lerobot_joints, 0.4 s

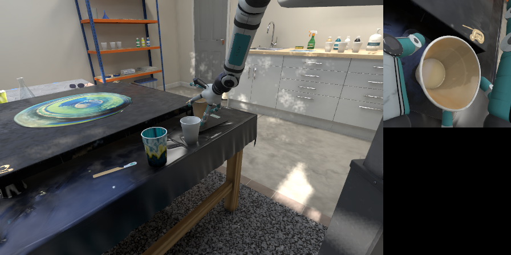R joints 86 94 50 112 24 -32, 206 -780 112, 42 -63 -65, -89 -43 -15, 110, tips 0 -63 146, 107 -35 134, 36 51 146, -37 51 147, -108 -35 134. Torso joints 890. Camera 271 168 433, -1 -90 -43, -100 2 -3
{"j1.pos": 86.1, "j2.pos": 93.9, "j3.pos": 49.8, "j4.pos": 111.7, "j5.pos": 23.6, "j6.pos": -32.1, "grip.pos": 70, "thumb_x.pos": 0.0, "thumb_y.pos": -63.5, "thumb_z.pos": 146.5, "index_x.pos": 106.6, "index_y.pos": -34.8, "index_z.pos": 134.2, "middle_x.pos": 36.4, "middle_y.pos": 50.7, "middle_z.pos": 146.4, "ring_x.pos": -37.1, "ring_y.pos": 50.9, "ring_z.pos": 146.6, "little_x.pos": -107.7, "little_y.pos": -34.9, "little_z.pos": 133.8, "t1.pos": 890.2}

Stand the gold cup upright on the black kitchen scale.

{"j1.pos": 86.4, "j2.pos": 92.7, "j3.pos": 51.8, "j4.pos": 113.0, "j5.pos": 24.1, "j6.pos": -33.8, "grip.pos": 76, "thumb_x.pos": 0.0, "thumb_y.pos": -68.8, "thumb_z.pos": 146.4, "index_x.pos": 112.1, "index_y.pos": -36.2, "index_z.pos": 128.9, "middle_x.pos": 40.8, "middle_y.pos": 55.6, "middle_z.pos": 146.3, "ring_x.pos": -40.8, "ring_y.pos": 55.7, "ring_z.pos": 146.6, "little_x.pos": -113.5, "little_y.pos": -36.8, "little_z.pos": 128.4, "t1.pos": 890.3}
